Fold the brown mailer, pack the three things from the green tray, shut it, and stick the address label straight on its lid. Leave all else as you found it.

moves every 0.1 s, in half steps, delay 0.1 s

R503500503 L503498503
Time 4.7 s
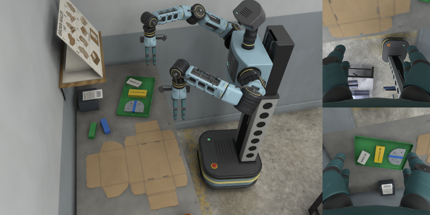C547 R486745579500600500504500400112t519434631i519566631m481566631r481434631e549705619 L519747480500600500496500600112t519566631i519434631m481434631r481566631e588709451

L503500503
Re497498500 Le497496500
Re497488505 Le499490498
Re495480510 Le499484496
Re495474512 Le500478494
R504502502e493470514 Le499474493
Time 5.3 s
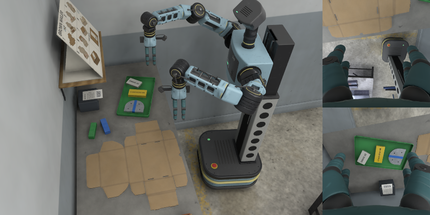C547 R486745579500600500504500400112t519434631i519566631m481566631r481434631e549702621 L519747480500600500496500600112t519566631i519434631m481434631r481566631e588707450

Re493464514 Le499470493
Re493462514 Le499468493
Re492460512 Le499466493
Re492462512 Le499464493
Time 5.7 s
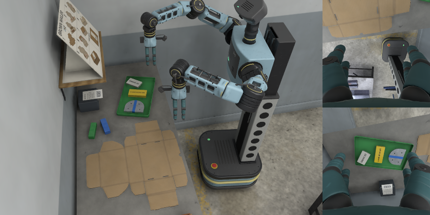C547 R486745578500600500504500400112t519434631i519566631m481566631r481434631e548697623 L519747480500600500496500600112t519566631i519434631m481434631r481566631e588704449

Re492462509 Le498464494
Re491466508 Le498466494
R503498503e492470506 Le499468496
Re493474504 Le497472497
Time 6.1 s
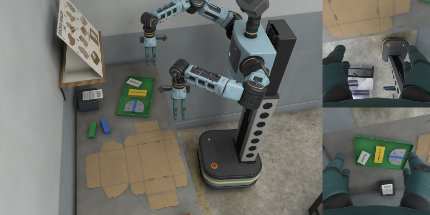C547 R486746579500600500504500400112t519434631i519566631m481566631r481434631e547689625 L519747480500600500496500600112t519566631i519434631m481434631r481566631e588697447

Re494480502 L501496502e496476498
R503498503 Le497482500
hold
hold
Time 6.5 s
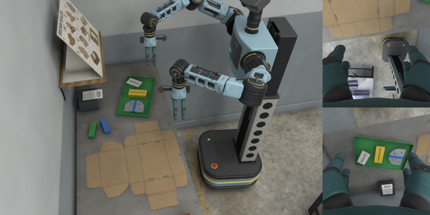C547 R486745578500600500504500400112t519434631i519566631m481566631r481434631e546686626 L519747480500600500496500600112t519566631i519434631m481434631r481566631e588694447

hold
hold
R504498499497498500500
R511506485489494496500
R523518465472488489500
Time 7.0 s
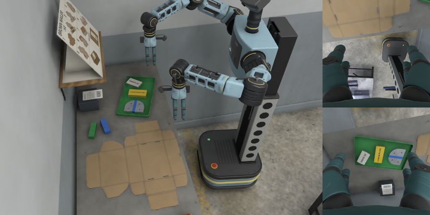C547 R486745578500600499504499400112t519434631i519566631m481566631r481434631e546686626 L519747480500600500496500600112t519566631i519434631m481434631r481566631e588693447

R538526436452480483500e488526526
R551524409429474479500e487536540 L503498503
R561508387405472478500e486546554
R564478374385478480500e486564570
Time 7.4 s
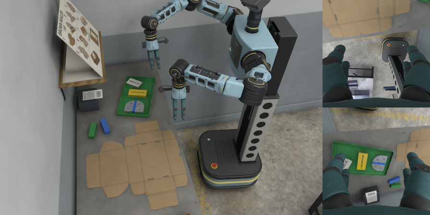C547 R492749566511596473514471405112t519434631i519566631m481566631r481434631e545689630 L519747480500600500496500600112t519566631i519434631m481434631r481566631e588693447

R554438378368488484500e491576582
R531392400356506489500e498590593
R495354441353530494500e510598604
R452336502361558495500e525602613
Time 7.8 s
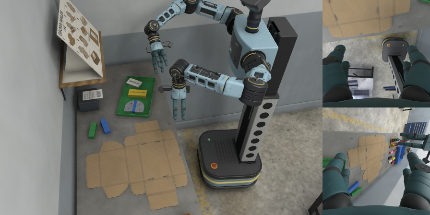C547 R500735543519543412513410459112t519434631i519566631m481566631r481434631e544703646 L519747480500600500496500600112t519566631i519434631m481434631r481566631e588693447

R409344569377584492500e540606618
R383380634402602484500e563606620
R378436686431612472500e579594617
R396502717465608459500e596580613
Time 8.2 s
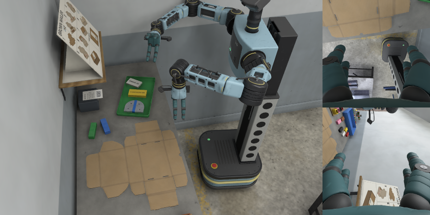C547 R485712555478489403503401511112t519434631i519566631m481566631r481434631e549715661 L519747480500600500496500600112t519566631i519434631m481434631r481566631e588693447

R439566721500596448500e612562607
R502496514497500500500 L501494517
R502498514
hold
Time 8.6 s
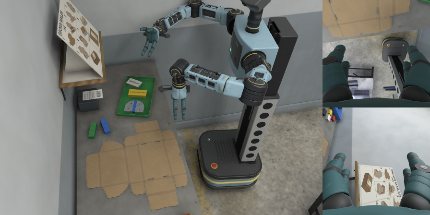C547 R481711561465483408501402518112t519434631i519566631m481566631r481434631e554720667 L519747480500600500496500600112t519566631i519434631m481434631r481566631e588693447

R501498504500500500500
hold
L502498506500502500500
L502500509500508500500
L503506516497524500500
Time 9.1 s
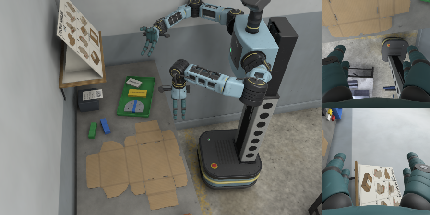C547 R481711561465483408501402518112t519434631i519566631m481566631r481434631e554720667 L519747480500600500496500600112t519566631i519434631m481434631r481566631e588693447

L503512529495546497500
L505520543490572495500e471506509
L508530556491598492500e461514513
L512538569492620491500e456520514
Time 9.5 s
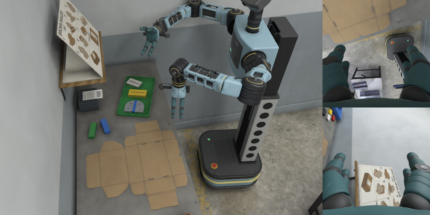C547 R481711561465483408501402518112t519434631i519566631m481566631r481434631e554720667 L520749484502600497525503597112t519566631i519434631m481434631r481566631e584693449

L516544584494640490500e452524517
L522548594497656487500e447530521
L529552602498670486500e444538524
L534552608501676483500e444546524
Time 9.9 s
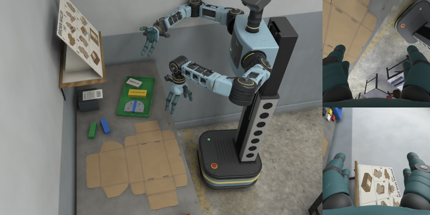C547 R481711561465483408501402518112t519434631i519566631m481566631r481434631e554720667 L522757497503599490587502549112t519566631i519434631m481434631r481566631e576698452

L541550610504678483500e446554526
L544544610508674485500e450562524
L547540604512668487500e459562522
L546532597515654490500e466562521
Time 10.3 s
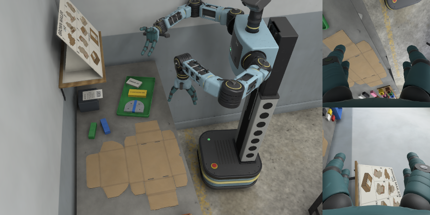C547 R481711561465483408501402518112t519434631i519566631m481566631r481434631e554720667 L528764512502599489593494464112t519566631i519434631m481434631r481566631e569704455

L544526586515638493500e471560522
L540518574513618497500e477556517
L534512561512594498500e485544513
L526506546510568499500e491534511
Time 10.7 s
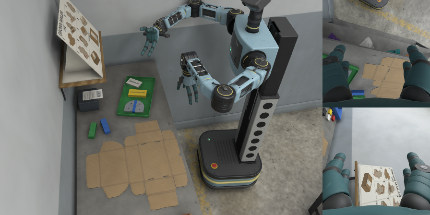C547 R481711561465483408501402518112t519434631i519566631m481566631r481434631e554720667 L536769528500600497529497404112t519566631i519434631m481434631r481566631e563716459

L518504530506542500500e494520508
L509500516503522500500e497512505
hold
hold
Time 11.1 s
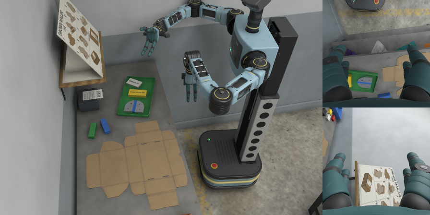C547 R481711561465483408501402518112t519434631i519566631m481566631r481434631e554720667 L538770532500600500505500400112t519566631i519434631m481434631r481566631e562718460

hold
L501500504
hold
hold
L502498509
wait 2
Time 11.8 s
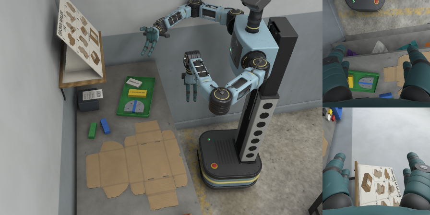C547 R481711561465483408501402518112t519434631i519566631m481566631r481434631e554720667 L539770532500600500504500400112t519566631i519434631m481434631r481566631e562718460

hold
hold
B501503501
B503510503
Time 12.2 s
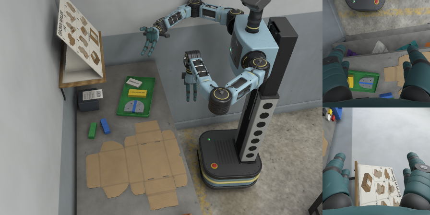C547 R481711561465483408501402518112t519434631i519566631m481566631r481434631e554720667 L539770533500600500504500400112t519566631i519434631m481434631r481566631e562718461

B505519505
B508529507
B510539509
B512547511
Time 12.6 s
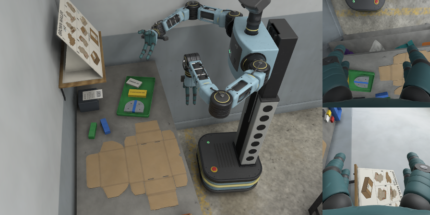C547 R478711551467483407500402518112t519434631i519566631m481566631r481434631e550720659 L537770523500600499506499400112t519566631i519434631m481434631r481566631e562718452

B514554513
B515559514
B516563514
B517565515
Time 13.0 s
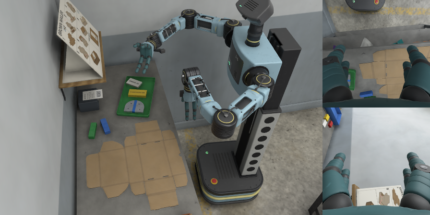C547 R474711520470483406500402518112t519434631i519566631m481566631r481434631e543720633 L534770495500600500510500400112t519566631i519434631m481434631r481566631e561718427

B517566516
B517565516
B516563515
B515559513
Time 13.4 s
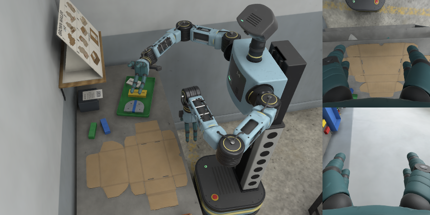C547 R470711480475483405499402518112t519434631i519566631m481566631r481434631e532720594 L531770458500600500515500401112t519566631i519434631m481434631r481566631e562718389

B514554512
B513547511
B511539510
B508531507
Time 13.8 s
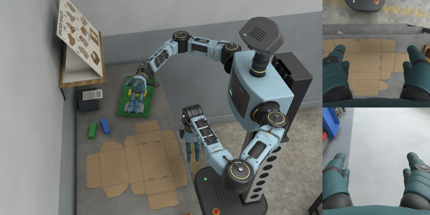C547 R469711456478483404498402517112t519434631i519566631m481566631r481434631e528720574 L530770436500600500518500402112t519566631i519434631m481434631r481566631e563718370

B506522505
B503511503
hold
hold
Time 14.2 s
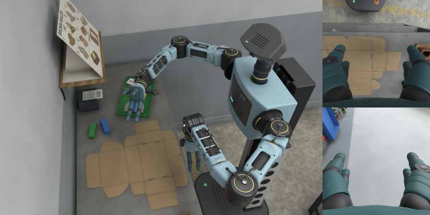C547 R469711446479483404498402517112t519434631i519566631m481566631r481434631e525720563 L530770427500600500519500402112t519566631i519434631m481434631r481566631e564718359

hold
hold
hold
hold
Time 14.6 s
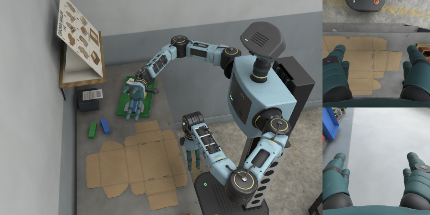C547 R469711447479483404498402518112t519434631i519566631m481566631r481434631e525720563 L530770428500600500519500402112t519566631i519434631m481434631r481566631e564718360

hold
hold
hold
R500494503500504503500
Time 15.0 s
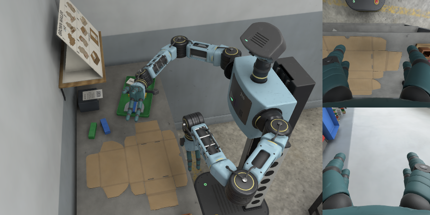C547 R469711447479483404498402518112t519434631i519566631m481566631r481434631e525720563 L530770428500600500519500402112t519566631i519434631m481434631r481566631e564718359

R494482505502510512500
R486464515502522524500
R477444528507536539500
R468424546513552552500
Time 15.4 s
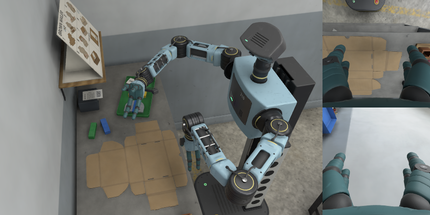C547 R466706449471482406511402516112t519434631i519566631m481566631r481434631e526721564 L530770428500600500519500402112t519566631i519434631m481434631r481566631e564718359

R462406572521568564500
R454414603535580565500e527520538
R447466632554584551500e536524545
R450548651580580526500e547524555
